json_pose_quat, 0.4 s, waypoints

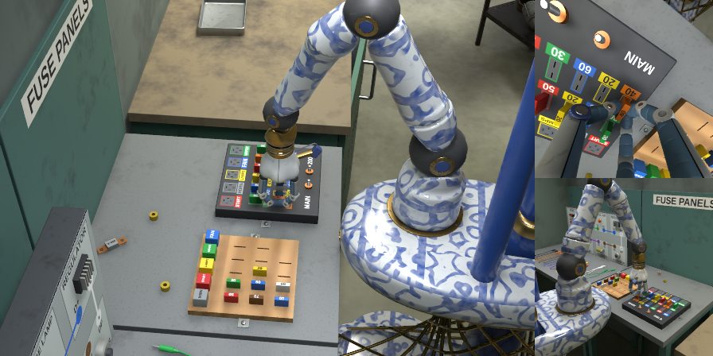R 379 -31 45, 0 -1 -100, -11 99 -1, 3, tips 0 -11 144, 4 7 143, -5 7 142. Base. Camera 181 1155 1212, 14 -72 -68, -98 -20 1
{"arm": {"position": [0.379, -0.031, 0.045], "rotation": [0.001, 0.056, -0.998, 0.005], "gripper": 0.003, "thumb": [0.000, -0.011, 0.144], "index": [0.004, 0.007, 0.143], "middle": [-0.005, 0.007, 0.142]}, "base": [0.000, 0.000, 0.000]}

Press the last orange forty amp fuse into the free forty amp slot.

{"arm": {"position": [0.378, -0.030, 0.046], "rotation": [0.007, 0.056, -0.998, 0.004], "gripper": 0.040, "thumb": [0.000, 0.022, 0.119], "index": [-0.028, -0.016, 0.107], "middle": [0.027, -0.016, 0.107]}}
